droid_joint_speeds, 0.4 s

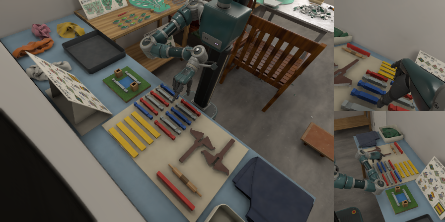R joints 63 13 -78 123 7 -103 91, 477 130 165, 37 22 -90, 93 -5 37, 72, tips 15 -12 123, 15 106 124, 6 44 75, -10 40 67, -22 39 60. Torso joints 637. Base. Camera 958 439 835, -44 -36 -82, -70 72 6

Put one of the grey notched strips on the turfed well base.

[-0.02, -0.01, 0.02, 0.00, 0.07, -0.03, -0.01, 0.38, 0.000, 0.024, 0.005, -0.001, -0.025, 0.004, 0.000, 0.000, 0.000, 0.000, 0.000, 0.000, 0.000, 0.000, 0.000, 0.000, 0.000, 0.000, 0.000]
